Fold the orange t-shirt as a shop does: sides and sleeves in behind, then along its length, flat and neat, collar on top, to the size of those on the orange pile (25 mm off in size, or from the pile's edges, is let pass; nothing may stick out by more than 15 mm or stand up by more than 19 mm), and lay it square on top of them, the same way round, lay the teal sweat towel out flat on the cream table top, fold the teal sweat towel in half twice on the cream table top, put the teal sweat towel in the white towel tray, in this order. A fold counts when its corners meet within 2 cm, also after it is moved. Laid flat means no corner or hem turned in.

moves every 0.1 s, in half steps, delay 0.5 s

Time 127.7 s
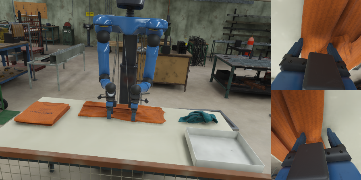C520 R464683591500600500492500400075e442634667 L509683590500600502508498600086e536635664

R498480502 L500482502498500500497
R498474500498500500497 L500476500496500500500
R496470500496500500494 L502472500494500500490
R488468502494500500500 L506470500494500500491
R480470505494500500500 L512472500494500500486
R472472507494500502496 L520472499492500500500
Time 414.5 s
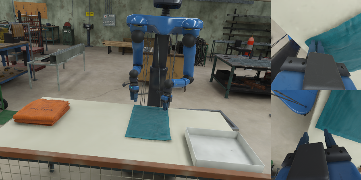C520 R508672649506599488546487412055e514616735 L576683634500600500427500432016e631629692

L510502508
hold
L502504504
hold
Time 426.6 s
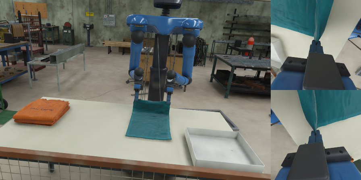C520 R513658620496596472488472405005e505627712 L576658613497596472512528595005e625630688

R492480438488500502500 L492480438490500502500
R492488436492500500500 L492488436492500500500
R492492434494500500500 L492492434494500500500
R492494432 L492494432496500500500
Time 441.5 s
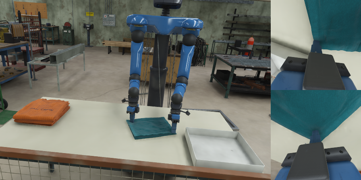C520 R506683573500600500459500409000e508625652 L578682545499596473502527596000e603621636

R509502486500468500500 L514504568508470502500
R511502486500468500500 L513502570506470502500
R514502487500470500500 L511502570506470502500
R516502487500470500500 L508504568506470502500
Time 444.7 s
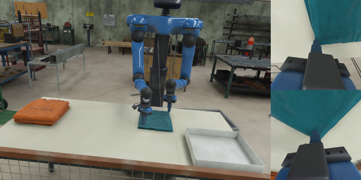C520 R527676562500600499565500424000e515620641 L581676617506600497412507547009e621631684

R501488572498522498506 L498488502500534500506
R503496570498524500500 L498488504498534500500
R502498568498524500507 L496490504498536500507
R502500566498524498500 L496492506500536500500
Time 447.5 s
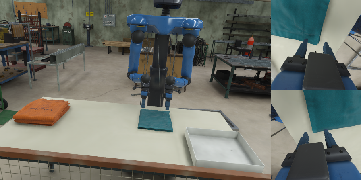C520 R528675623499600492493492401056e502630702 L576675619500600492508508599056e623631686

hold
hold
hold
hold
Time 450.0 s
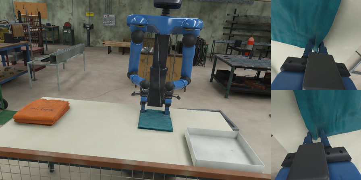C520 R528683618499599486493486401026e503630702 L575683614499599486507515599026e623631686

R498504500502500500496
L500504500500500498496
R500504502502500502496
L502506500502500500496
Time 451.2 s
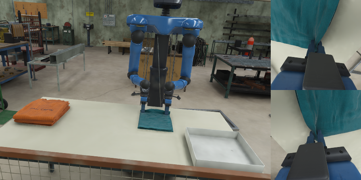C520 R528683617499599485492485401014e503630701 L575683613499599486507514599013e622631685

R499450478484500501500 L499450478484500501500
R499454470486500501505 L499454470486500501505
R497456462486500501500 L497458464486500501500
R496462454488500500500 L496460454488500500500
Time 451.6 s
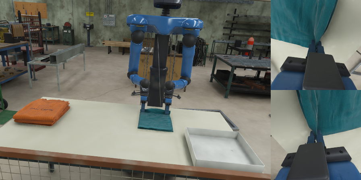C520 R527679616499598481492481402010e502630703 L575679612498598481507519598009e623631687

R496466450490500502500 L496466448488500500500
R496470446490500502500 L496470444490500500500
R496476442490500500500 L496476442492500500500
R496482440 L496482440494500500500
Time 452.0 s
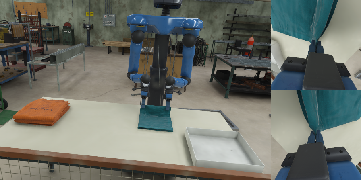C520 R527670611498596472493472404009e502630702 L575670607498596473507528596008e623631686

R496486438496500500500 L496488438494500500500
R496494436 L496494436
R496500436 L496500436500500500500
R496506438500500500500 L496506440
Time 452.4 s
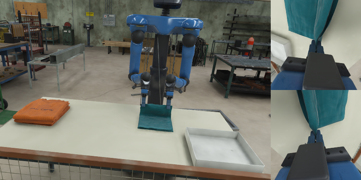C520 R526662598497593464493464407009e506631693 L574662594497594465508535593008e617631678

R496512442502500500500 L496512442504500500500
R496518446506500500500 L496518446506500500500
R498524450508500500500 L496522450506500500500
R498530454508500500500 L496530454508500500500
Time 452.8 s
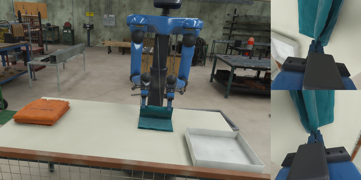C520 R525661584497593463493463407009e509631680 L573661580497593463507537593008e611631668

R497530462508500500500 L497532462510500500500
R497518480506500500500 L499518480
R500506496 L500504496
hold
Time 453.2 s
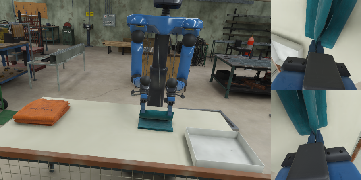C520 R524665572498595468493467406009e512630667 L572665567498594467508533594008e607629657

hold
R500498500
hold
L500502498502500500500
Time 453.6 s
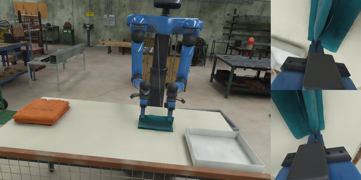C520 R524670566498596472493472404009e512628661 L572670562498596472508528596008e605627651

hold
hold
L500498502
hold
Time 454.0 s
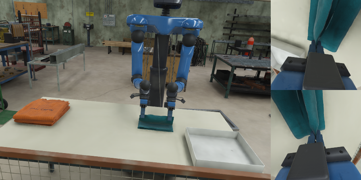C520 R524669567498596472493471404009e512628661 L572669562498596471508529595008e605627651

R500512494508500500500 L500512492506500500500
R499530486516500497500 L499528482516500499500
R499536484520500497500 L499536480520500499500
R497534486518500499500 L499534482518500499500
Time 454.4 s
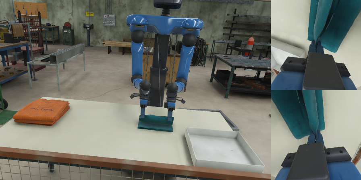C520 R524669567498596472493471404009e512628661 L572670562498596472508528596008e605627651

R498524490514500499500 L500526488514500499500
R500516498512500500511 L500516494510500498512
R500510502508500500500 L500508500508500498500
R500504500506500500523 L500504502506500500524
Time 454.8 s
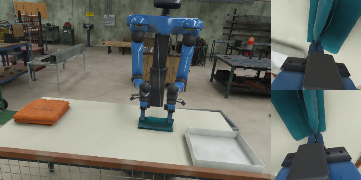C520 R524675565499598481493481402009e513626654 L571675559498598481508519598008e603625644

R500502496506500500500 L500500496504500500500
R500502490504500500533 L500500490504500500512
R499500484502500500500 L499502484504500500500
R499500484502500500513 L499502482502500500508
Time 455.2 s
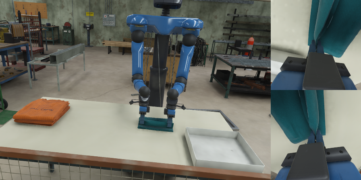C520 R524679563499599490493490401009e513624648 L571679558499599490508510599018e601622638

R499500482 L497500482
R497500480 L497500482
R497500480 L499500480
R499500482 L499500482
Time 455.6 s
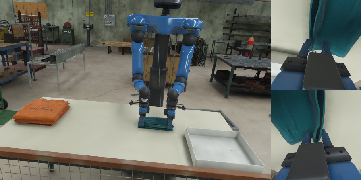C520 R524679561499600493493493401044e514622645 L571679556499600493508507599044e600620634

R500500488 L500500488
L500500496
hold
hold
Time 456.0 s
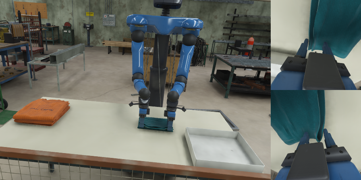C520 R523679558499600493493493400052e514620641 L571680552499600493508507599052e599618631

R498490492496500500500 L500490492496500500500
R495480482492500500500 L501480484492500500500
R493478476490500500500 L505478478490500500500
R493482476490500500500 L507484474490500500500
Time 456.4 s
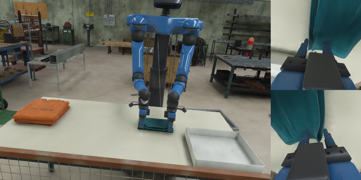C520 R523679555499600493493493400052e514619639 L571680550499600493508507599052e598616629

R493488476490500500500 L507492474490500500500
R495496476492500500500 L505498478492500502500
R497502478494500500500 L503504480494500502500
R497508482494500500500 L501508482494500500500
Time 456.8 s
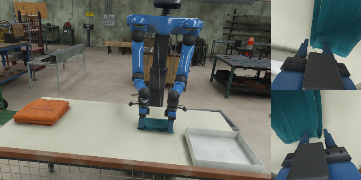C520 R522676552499599489493489401052e514619638 L571676547499599489508512599052e599616629

R497512486494500500500 L501510486494500500500
R500514488494500500500 L500512490
R500514492 L500512492498500500500
R500512496 L500512496
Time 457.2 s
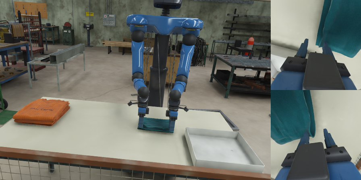C520 R521675547499598483493483402052e513618637 L572676542498598483508517598052e599615627

R500510498 L500508498
R500508500 L500506498
hold
R500504500
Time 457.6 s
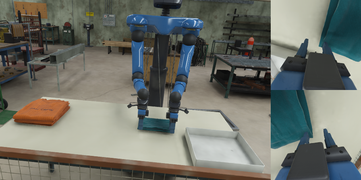C520 R521678544499598479493479403052e513617636 L572678539498598480508520598052e599615626

L500502500
hold
hold
R500488500 L500486500
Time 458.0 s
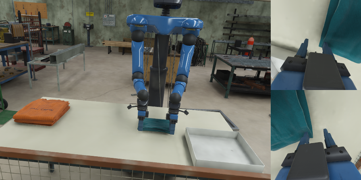C520 R521679544499598479493479402052e513617636 L572679539498598480508520598052e599614626

R500472500 L500470500
R500464500 L500462498
R500462502 L500462502
R502464510 L498464512
R505470522 L499470526498500500503
R508474542 L500476546
R510478560500500500503 L498480562
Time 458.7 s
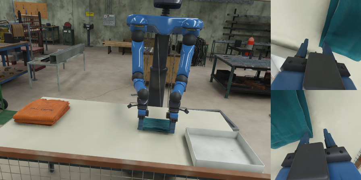C520 R521675544499598479493479402052e513617636 L572675539498598480508520598052e599615626

R510484566 L498484568
R510490564 L498490566
R510496560500500500500 L498496560
R510498556 L498498558500500500500
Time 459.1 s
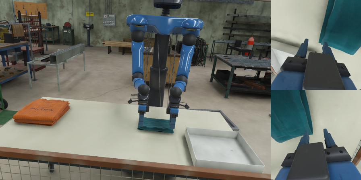C520 R521669546499598479493479403052e513618638 L572669541498598479508521597052e599617629

R508498552 L498498556
R508498550500500500500 L498498552500498500503
R508498548 L498498550
R508498544498500500503 L500498546500500500500
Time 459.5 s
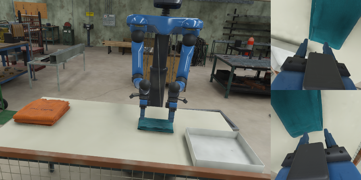C520 R523665560499598479493478403055e513624650 L572665555498598478508522597055e602623641

R507500538 L499500538
R505500530 L499500530
R503500516 L499500518
hold
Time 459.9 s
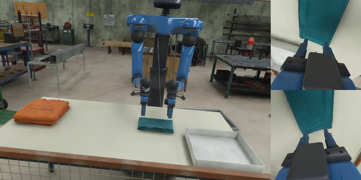C520 R526665573499598478493478403055e512629663 L571665569498598478507522597056e605628653

R500500500
hold
hold
hold
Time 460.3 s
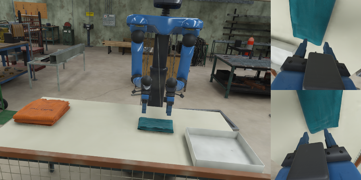C520 R527664580499597477493477403058e512630669 L571664577498597478507522597058e607629659

hold
hold
hold
hold
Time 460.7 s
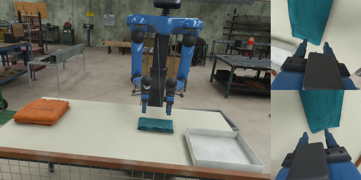C520 R527665580499597477493477403058e512630669 L571665577498598478507522597058e607629659

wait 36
R495500480 L503500480
R490500458500500500497 L504500458498500500497
R488502442 L504504442
R486506434 L504506432
R483508431 L505508428
R485510430 L503510426
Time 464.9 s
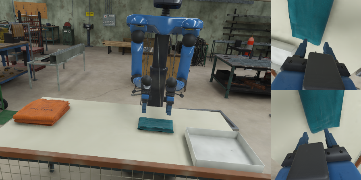C520 R526664579499597477493477403058e512630667 L571665576498598478507522597058e607629657

R487514430 L501512428500500500500
R490516432500500502497 L502514432500500500497
R490516440 L502518438
R492518448 L500518446
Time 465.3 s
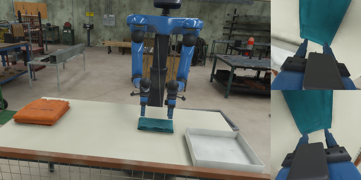C520 R524666567499597478493478403056e513628659 L572666563498597478507522597055e604627650

R496522458500500500500 L498520456500500500500
R499524468502500498500 L499524468502500500500
R499522478 L499522480
R499518486500500500500 L499520486
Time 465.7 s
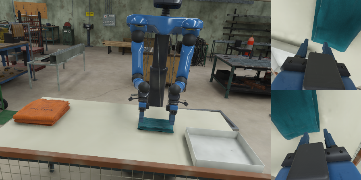C520 R521669552498598478493478403052e513622645 L573669548498598478507522597052e601621637

R500518492 L500518492
R500516496 L500516496
R500514498 L498514498
R500514498 L498512498
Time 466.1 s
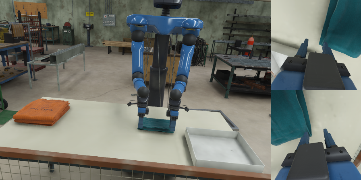C520 R520675543499598480493480402052e513616634 L573675538498598479507521598052e599615626

R500512500 L500512498
R500510500 L500510500
R500508500
hold
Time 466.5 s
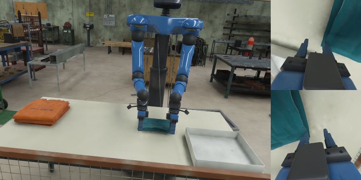C520 R520679541498598479493479402052e513615633 L572679537498598479507521598052e599613624

hold
R498492498 L500492500
R500478500 L500478500
R500468504 L500468504
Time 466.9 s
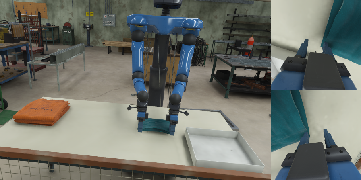C520 R520680541499598479493479402052e513615632 L572680537498598479507521598052e598613624

R502462512 L498462512
R505464524 L499466524
R507474532 L499474530
R505486522 L499486522
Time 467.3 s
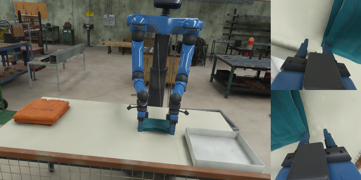C520 R520678541499598480493480402052e513615633 L572678537498598479507521598052e599613624

hold
hold
hold
hold
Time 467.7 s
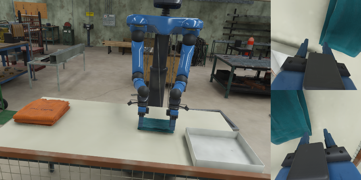C520 R521671546498598479493479402052e513618637 L572671541498598479507521598052e599616629

hold
hold
L500498502
hold
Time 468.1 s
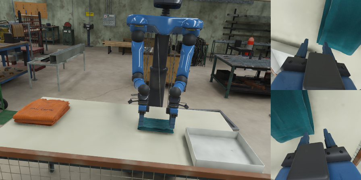C520 R521671546498598479493479402052e513618638 L572671542498598479507521598052e599617630

hold
R505498522 L499498522
R510496544 L498496544
R510496562 L498496560
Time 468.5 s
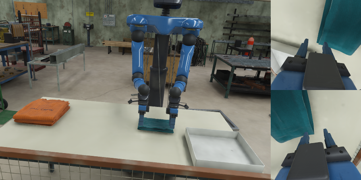C520 R521670546498598479493479402052e513618638 L572670542498598479507521598052e599617630

R511496570500500500497 L499496570
R513500574500500500497 L497500576
R515502574500500500497 L497502576
R513506572 L499506574
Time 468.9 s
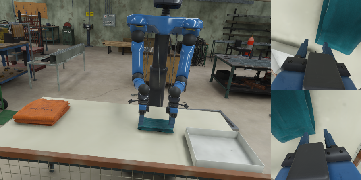C520 R522670551499598479493479402052e514621642 L572670546498598479507521598052e600619634

R510510566 L500510568
R508516556 L500518556
R506522544 L500524544
R505530526 L499530528
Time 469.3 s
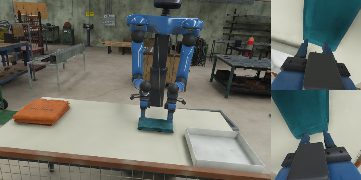C520 R525670567499598479493479403049e513627657 L571670563498598479507521597052e603626648

R503534514 L501532514
R500532504 L500530504
R500528500 L500528500
R500522500 L500522498
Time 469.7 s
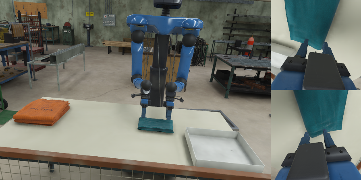C520 R527673579498598479493479403049e512630669 L571674576498598479507521597052e607629659

R500514500 L500516500
R500508500
hold
hold
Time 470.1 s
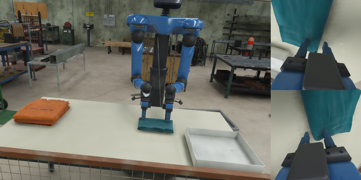C520 R527680581498598479493479402049e511630671 L571680577498598479507521598052e608630661

R500502498500500500496 L500502498502500500496
hold
hold
hold
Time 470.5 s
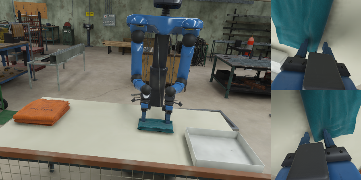C520 R527682581498598479493479403049e511630671 L571682577498598479507521597052e608630661

R500502502502500500500 L502502502500500500496
hold
R500500500502500500496 L500502500500500500496
R500500498 L500500496
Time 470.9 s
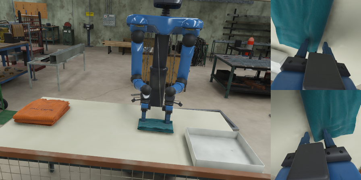C520 R527682581498598478493478403045e511630671 L571682577498598479507521598048e608630660

R498502496500500500496 L500500494502500500496
R498502494 L500500494
R500502494502500500496 L500502494500500500496
R500500492 L500500494
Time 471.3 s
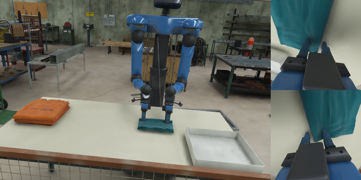C520 R527682581498598479493479403042e511630671 L571682577498598479507521597041e608630661

R500500494500500500496 L500500494500500500496
R500500494 L500500492
R498502494502500500496 L500500492500500500496
R498502494 L500500492
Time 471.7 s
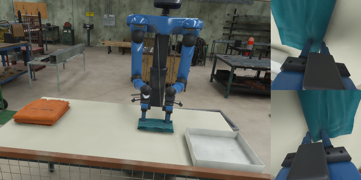C520 R527682580499598479493479403034e511630670 L571682576498598479507521598033e608630660

R500502494500500500496 L500502492502500500496
R500500492 L500500492
R500500492500500500496 L500500492500500498496
R498502494
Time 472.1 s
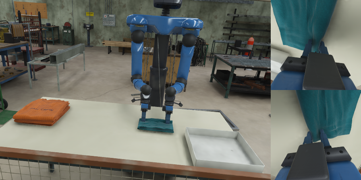C520 R527682579499598479493479403027e512630669 L571682575498598479507521597026e607629659

R498502496500500502496 L500502498500500500496
hold
R500502500500500500496 L500502500500500500496
hold
